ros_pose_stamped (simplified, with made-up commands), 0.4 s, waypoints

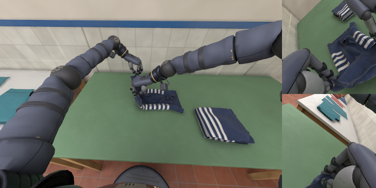R 489 83 140, -1 25 -97, -3 97 25, 0, tips 14 34 124, 21 49 125, 3 48 126, -13 47 122, -27 49 109. L 662 106 160, -1 -11 -99, 1 99 -11, 0, tips 13 -43 123, 21 -53 126, 5 -55 124, -13 -48 121, -28 -50 109. Head 7 46. Camera 131 11 521, 69 8 -72, 12 -99 0
right_pose: {position: {x: 0.4887, y: 0.0832, z: 0.1401}, orientation: {x: 0.016, y: -0.992, z: -0.124, w: 0.004}}
right_gripper: {position: 0.0000}
right_thumb: {thumb_x: 0.0137, thumb_y: 0.0342, thumb_z: 0.1240}
right_index: {index_x: 0.0213, index_y: 0.0486, index_z: 0.1251}
right_middle: {middle_x: 0.0031, middle_y: 0.0484, middle_z: 0.1261}
right_ring: {ring_x: -0.0128, ring_y: 0.0473, ring_z: 0.1218}
right_little: {little_x: -0.0274, little_y: 0.0489, little_z: 0.1091}
left_pose: {position: {x: 0.6615, y: 0.1059, z: 0.1604}, orientation: {x: -0.008, y: -0.999, z: 0.054, w: 0.004}}
left_gripper: {position: 0.0000}
left_thumb: {thumb_x: 0.0125, thumb_y: -0.0426, thumb_z: 0.1234}
left_index: {index_x: 0.0213, index_y: -0.0532, index_z: 0.1265}
left_middle: {middle_x: 0.0047, middle_y: -0.0548, middle_z: 0.1236}
left_ring: {ring_x: -0.0129, ring_y: -0.0475, ring_z: 0.1214}
left_little: {little_x: -0.0279, little_y: -0.0497, little_z: 0.1094}
head: {pan: 0.122, tilt: 0.798}

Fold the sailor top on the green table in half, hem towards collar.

right_pose: {position: {x: 0.4910, y: 0.0583, z: 0.1584}, orientation: {x: 0.013, y: -0.992, z: -0.124, w: 0.004}}
right_thumb: {thumb_x: 0.0189, thumb_y: 0.0674, thumb_z: 0.1089}
right_index: {index_x: 0.0186, index_y: 0.0293, index_z: 0.1156}
right_middle: {middle_x: 0.0052, middle_y: 0.0382, middle_z: 0.1204}
right_ring: {ring_x: -0.0128, ring_y: 0.0475, ring_z: 0.1218}
right_little: {little_x: -0.0280, little_y: 0.0486, little_z: 0.1089}
left_pose: {position: {x: 0.6635, y: 0.0771, z: 0.1793}, orientation: {x: -0.017, y: -0.998, z: 0.054, w: 0.004}}
left_thumb: {thumb_x: 0.0195, thumb_y: -0.0715, thumb_z: 0.1082}
left_index: {index_x: 0.0183, index_y: -0.0304, index_z: 0.1160}
left_middle: {middle_x: 0.0048, middle_y: -0.0501, middle_z: 0.1213}
left_ring: {ring_x: -0.0129, ring_y: -0.0483, ring_z: 0.1214}
left_little: {little_x: -0.0278, little_y: -0.0505, little_z: 0.1094}
